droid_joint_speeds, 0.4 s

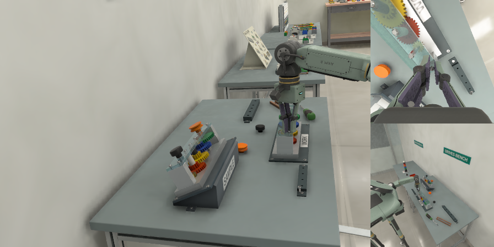R joints -76 106 72 109 69 101 -77, 640 138 114, 0 0 -100, -63 77 0, 8. Torso joints 604. Base. Camera 915 1337 568, 5 -95 -32, -99 -2 -11

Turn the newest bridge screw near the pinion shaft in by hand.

[-0.02, -0.02, -0.01, -0.01, 0.02, 0.02, 2.15, 1.00, 0.000, 0.000, 0.000, 0.000]
